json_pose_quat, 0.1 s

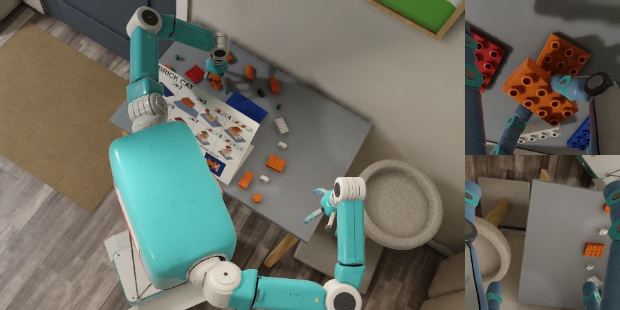R 443 -192 312, 0 0 -100, 0 100 0, 126, tips 0 -73 123, 72 0 123, 0 72 123, -72 0 123. L 387 509 48, 0 0 -100, 99 17 0, 25, tips 0 18 122, 81 0 120, 0 -20 122, -84 0 118. Base. Camera -139 -404 1732, 25 32 -92, 91 -39 11
{"right": {"position": [0.443, -0.192, 0.312], "rotation": [0.001, 0.000, -1.000, 0.000], "gripper": 0.126, "thumb": [0.000, -0.073, 0.123], "index": [0.072, 0.000, 0.123], "middle": [0.000, 0.072, 0.123], "ring": [-0.072, 0.000, 0.123]}, "left": {"position": [0.387, 0.509, 0.048], "rotation": [0.002, 0.644, 0.765, -0.001], "gripper": 0.025, "thumb": [0.000, 0.018, 0.122], "index": [0.081, 0.000, 0.120], "middle": [0.000, -0.020, 0.122], "ring": [-0.084, 0.000, 0.118]}, "base": [0.000, 0.000, 0.000]}

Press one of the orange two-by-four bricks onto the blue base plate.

{"left": {"position": [0.401, 0.447, 0.050], "rotation": [0.000, 0.594, 0.805, -0.003], "gripper": 0.010, "thumb": [0.000, -0.009, 0.102], "index": [0.086, 0.000, 0.117], "middle": [0.000, 0.019, 0.091]}}
